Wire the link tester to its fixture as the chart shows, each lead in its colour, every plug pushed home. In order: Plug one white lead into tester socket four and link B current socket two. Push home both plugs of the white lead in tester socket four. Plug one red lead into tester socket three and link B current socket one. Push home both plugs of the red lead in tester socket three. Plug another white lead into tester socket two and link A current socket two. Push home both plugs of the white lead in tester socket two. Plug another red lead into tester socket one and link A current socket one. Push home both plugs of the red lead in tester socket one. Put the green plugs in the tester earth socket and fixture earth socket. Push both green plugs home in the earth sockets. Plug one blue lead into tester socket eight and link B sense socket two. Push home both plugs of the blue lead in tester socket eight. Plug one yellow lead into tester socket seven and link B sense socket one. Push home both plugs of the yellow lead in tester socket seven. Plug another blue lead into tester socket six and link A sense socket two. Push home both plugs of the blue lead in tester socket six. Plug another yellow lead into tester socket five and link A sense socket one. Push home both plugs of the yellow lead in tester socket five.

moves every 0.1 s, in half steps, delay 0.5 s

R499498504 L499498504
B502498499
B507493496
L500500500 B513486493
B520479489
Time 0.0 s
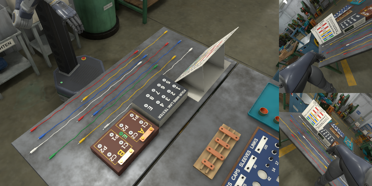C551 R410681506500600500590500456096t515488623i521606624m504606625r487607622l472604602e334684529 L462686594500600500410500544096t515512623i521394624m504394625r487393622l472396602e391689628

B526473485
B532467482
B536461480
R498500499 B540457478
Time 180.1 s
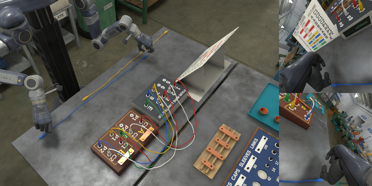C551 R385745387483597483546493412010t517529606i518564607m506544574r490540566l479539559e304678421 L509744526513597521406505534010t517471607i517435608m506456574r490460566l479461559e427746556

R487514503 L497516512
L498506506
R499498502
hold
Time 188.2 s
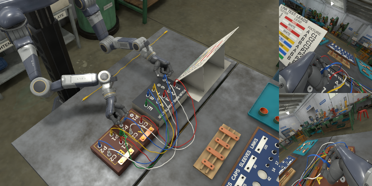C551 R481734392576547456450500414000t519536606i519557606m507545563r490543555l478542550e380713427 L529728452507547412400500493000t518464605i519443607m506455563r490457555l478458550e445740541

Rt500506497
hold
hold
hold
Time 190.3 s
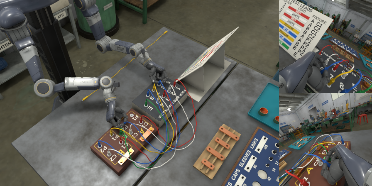C551 R481745393572554457452494413001t518535606i519557607m507545562r490543555l478542550e380718431 L526739453505549413400497492000t517464606i520443607m506455562r490457555l478458550e441742544

R495502503 L498504501
R498504501 L498504501
hold
hold
Rt500509496i502491494m500500501
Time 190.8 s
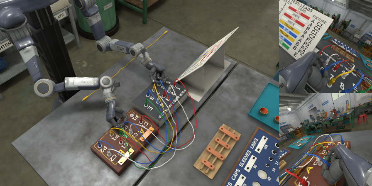C551 R480746393572555457452494413001t518535606i519557607m507545562r490543555l478542550e380718431 L526739454505549413400497492000t517464606i520443607m506455562r490457555l478458550e440742544

Rt500511495i502489493
Rt500510495i501490494
Rt499507497i499493496
Ri501492495
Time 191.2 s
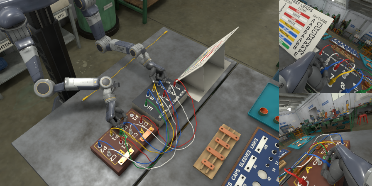C551 R480747393572554457452494413001t518535606i519557607m507545562r490543555l478542550e380718431 L526740454505549413400497492000t517464606i520443607m506455562r490457555l478458550e440742544

Rt500510495i502490493
Rt501512494i503488492
Rt500510495i502490493
Rt501512494i503488492
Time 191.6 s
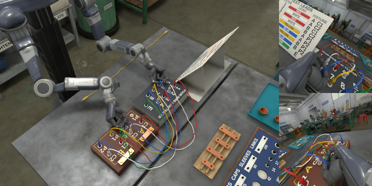C551 R480747393572554457452494413000t518535606i519557607m507545563r490543555l478542550e380718431 L526740454505549413400497492000t517464606i520443607m506455562r490457555l478458550e440742544

R495500503t501515492i503486490 L499500504
R493500504t501517490i504484488 L498500506501500498500
R490500506498498499500i504483488 L498502506
R488500507498498501500 L498502508501500496500t502492496i501510492m500500501
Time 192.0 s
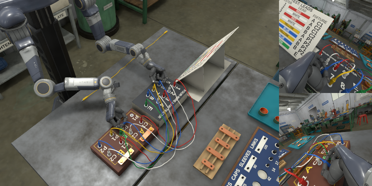C551 R480747393572554457452494413000t518536606i519557607m507545563r490543555l478542550e380718431 L526740454505549413400497492000t517465606i520443607m506455562r490457555l478458550e440742544

R486502507 L499502510501502496500t502489495i502512491
R485504508498500501500 L499504512501502496500t502487494i502514489
R485506508 L499504512501502496500t502485493i504516488
R485506508499498502500 L497504510503502495500t502483492i504517487
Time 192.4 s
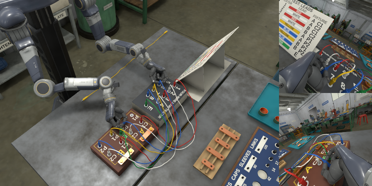C551 R479746394572554457452493412000t518536605i519557607m507545563r490543555l478542550e379719431 L526740454506549413400498492000t517465606i520443607m506455562r490457555l478458550e440742544

R488508507 L498504508t502482491i504518486
R492508506499500502500
hold
hold
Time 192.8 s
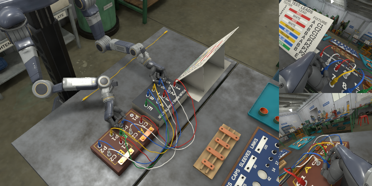C551 R478746395572553456453491412000t519536606i519557607m507545563r490543555l478542550e377720431 L526740456506550413400501494000t519464606i519443607m506455563r490457555l478458550e439743546

R497506503
R498504501
hold
R499502502
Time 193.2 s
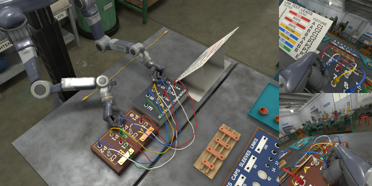C551 R476746395572553456454490412000t520536606i519557607m507545563r490543555l478542550e376720431 L527740457507550414400503494000t519464606i519443607m506455563r490457555l478458550e439743546

Lt500483490
R497504503
R497506503t499517490i504482486
hold
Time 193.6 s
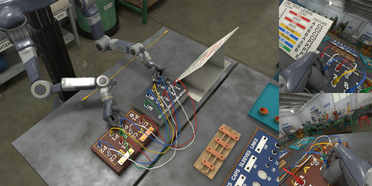C551 R477746395572554456454490412000t520536606i519557607m507545563r490543555l478542550e376720431 L527740457507550414400503494000t519464607i519443607m506455563r490457555l478458550e439743546

hold
R495506503
hold
hold
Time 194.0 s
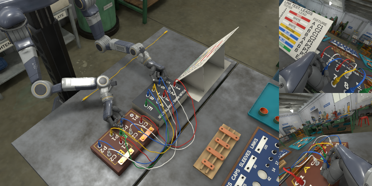C551 R477746395572554456454490412000t520536606i519557607m507545563r490543555l478542550e376720431 L527740457507550414400503494000t519464606i519443607m506455563r490457555l478458550e439743546

R497502503
hold
R498500501
R498498501
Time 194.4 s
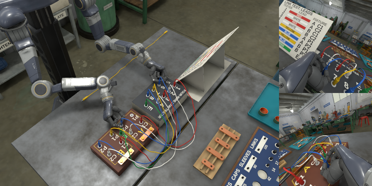C551 R477746395572554456454490412000t520536606i519557607m507545563r490543555l478542550e376720431 L527740457507550414400503494000t519464606i519443607m506455563r490457555l478458550e439743546

Rt498517490
hold
hold
R498500501496500493500e499498498
R498500501493500488500
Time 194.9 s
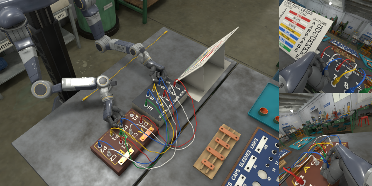C551 R477746395572554456454490412000t519536606i519557607m507545563r490543555l478542550e376720431 L527740457507550414400503494000t519464606i519443607m506455563r490457555l478458550e439743546

hold
R496500501499500498500
hold
hold
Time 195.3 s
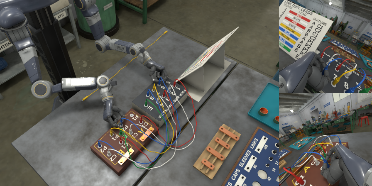C551 R477746395572553456454491412000t519536606i519557607m507545563r490543555l478542550e376720430 L527740457507550414400503494000t519464606i519443607m506455563r490457555l478458550e439743546

hold
R498498499502500499500
R498498499505500495500 Lt499483490
R498496499507500496500
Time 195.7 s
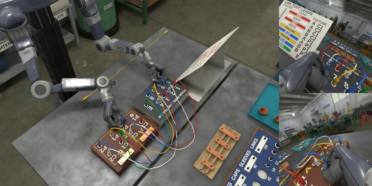C551 R477746395575548455453490412000t518536606i519557607m507545563r490543555l478542550e376721431 L527740457507550414400503494000t519464606i519443607m506455563r490457555l478458550e439743546

R498496499505500495500e498508508
hold
Rt500511495i503485489
Rt501506499i502489492m500501499
Rt502503501i501491494m500500499
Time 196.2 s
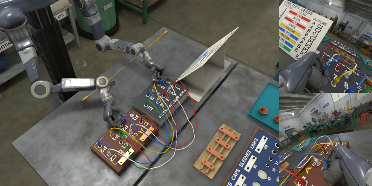C551 R477745395576548456453495412000t518536606i519557607m507545563r490543555l478542550e375721431 L527740457507550414400503494000t519464606i519443607m506455563r490457555l478458550e439743546

Rt503504500
Rt503506498
hold
hold
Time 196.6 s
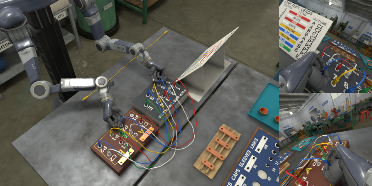C551 R477745395577547457453496412000t513537605i519557607m507545562r490543555l478542550e375722432 L526740457507550414400503494000t518464606i519443607m506455563r490457555l478458550e439743546

hold
hold
hold
hold
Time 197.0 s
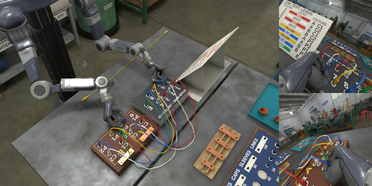C551 R477745395577547457453496412001t515535607i519556606m507545562r490543555l478542550e375722432 L526740457507550414400503494000t518464606i519443607m506455563r490457555l478458550e439743546

hold
hold
Rt502507496i502493495m500500501
hold
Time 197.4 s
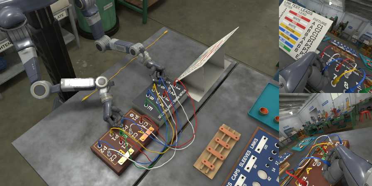C551 R477745395577547457453496412001t515535607i519556606m507545562r490543555l478542550e375722432 L527740457507550414400503494000t518464606i519443607m506455563r490457555l478458550e439743546

R501498502502500499500
R506496502507502496500
R511494499510504494500
R511496499510504494500
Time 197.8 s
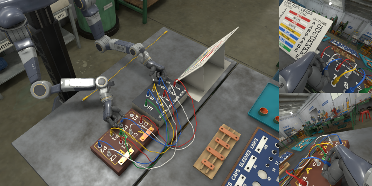C551 R477745395577547457453496412001t516535606i519556606m507545562r490543555l478542550e375722432 L527740457507550414400503494000t518464606i519443607m506455563r490457555l478458550e439743546

R508498500510504494500 Lt498483490i504519485
R504498499
Ri500494497
hold
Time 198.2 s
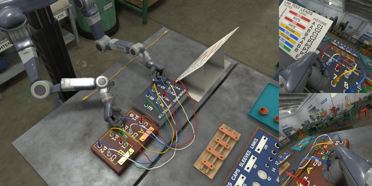C551 R479745395577547458451501413001t516535606i520556606m507545563r490543555l478542550e376721432 L526740457507550414400503494000t518464606i519443607m506455563r490457555l478458550e439743546

hold
hold
hold
R499500502498500501500
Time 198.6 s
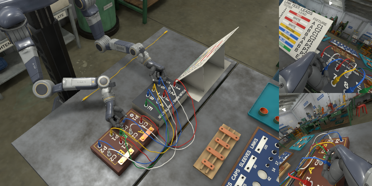C551 R480745394578547458450506414001t516535606i520556606m507545563r490543555l478542550e378721432 L526740457507550414400503494000t518464606i519443607m506455563r490457555l478458550e439743546

R499502502495498503500
R498502501495498503500
R496504501
R498504501
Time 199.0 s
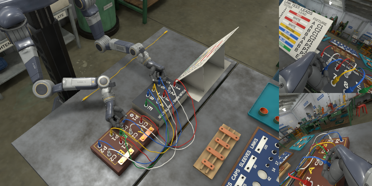C551 R480745394578547458450506414001t516535606i519556606m507545563r490543555l478542550e378721432 L526740457507550414400503494000t517464606i519443607m506455563r490457555l478458550e439743546

hold
R499500502t502508497
hold
hold
